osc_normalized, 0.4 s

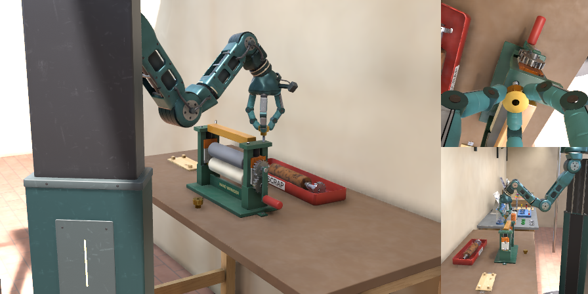R 399 -353 254, -1 0 -100, -44 90 0, 22, tips 0 -19 152, 18 10 152, -17 10 151. Base. Camera -1183 -336 574, 97 7 -24, 7 -100 1

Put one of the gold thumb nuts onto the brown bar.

[-0.003, -0.006, -0.082, 0.001, 0.001, -0.124, 0.89, 0.000, 0.000, 0.000, 0.000, 0.000, 0.000, 0.000, 0.006, 0.000, 0.000, 0.000, 0.000]
